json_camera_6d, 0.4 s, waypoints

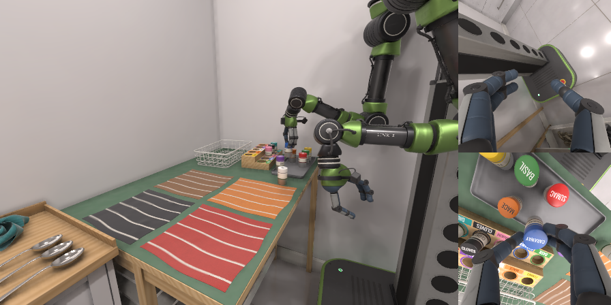R 302 -43 1068, 3 97 25, 14 24 -96, 30, tips 0 -24 145, 12 21 146, -12 24 147. L 380 156 625, 66 74 11, -72 67 -18, 53, tips 0 35 146, 12 -34 146, -12 -34 146. Base. Camera 1127, -4 -97 -25
{"right": {"position": [0.302, -0.043, 1.068], "rotation": [0.990, -0.065, 0.129, 0.141, 0.240, -0.960], "gripper": 0.030, "thumb": [0.000, -0.024, 0.145], "index": [0.012, 0.021, 0.146], "middle": [-0.012, 0.024, 0.147]}, "left": {"position": [0.380, 0.156, 0.625], "rotation": [0.202, -0.038, -0.979, -0.723, 0.668, -0.175], "gripper": 0.053, "thumb": [0.000, 0.035, 0.146], "index": [0.012, -0.034, 0.146], "middle": [-0.012, -0.034, 0.146]}, "base": [0.000, 0.000, 0.000]}

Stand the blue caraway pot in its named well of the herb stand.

{"right": {"position": [0.209, -0.064, 1.096], "rotation": [0.989, -0.067, 0.128, 0.141, 0.239, -0.961], "gripper": 0.015, "thumb": [0.000, -0.013, 0.142], "index": [0.012, 0.014, 0.144], "middle": [-0.012, 0.014, 0.144]}, "left": {"position": [0.379, 0.156, 0.625], "rotation": [0.202, -0.038, -0.979, -0.723, 0.668, -0.175], "gripper": 0.053, "thumb": [0.000, 0.035, 0.146], "index": [0.012, -0.035, 0.146], "middle": [-0.012, -0.035, 0.146]}, "base": [0.000, 0.000, 0.000]}
